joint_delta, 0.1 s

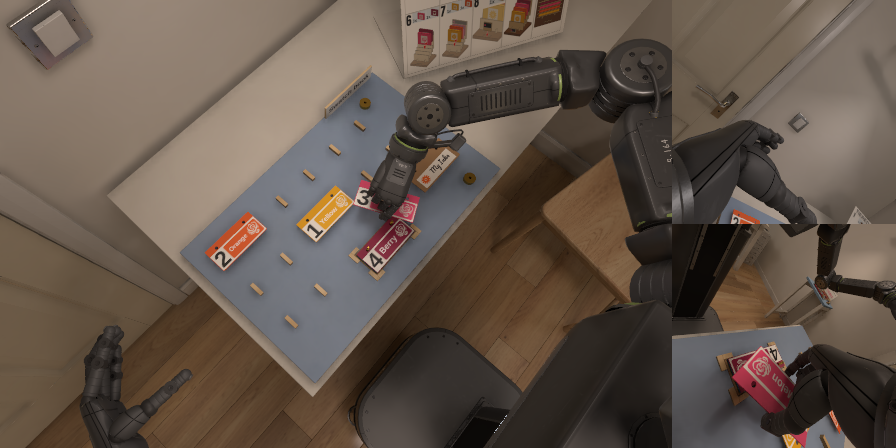R joints 95 50 -107 100 127 -58 -83, 470 -140 85, 14 6 -99, -42 91 0, 32, tips 13 9 105, 13 70 105, 5 36 58, -8 35 51, -18 34 47. L joints 10 57 17 115 102 -42 63, 505 290 340, 25 -97 1, -97 -25 1, 81, tips 13 10 103, 18 -89 104, 3 -89 105, -11 -90 102, -24 -88 86. Torso joints 696. Camera 342 179 868, 20 -26 -94, -74 -67 3

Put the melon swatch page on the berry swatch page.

R484466520467521422398485t501504500i501496500m500500500r500500500l500500500
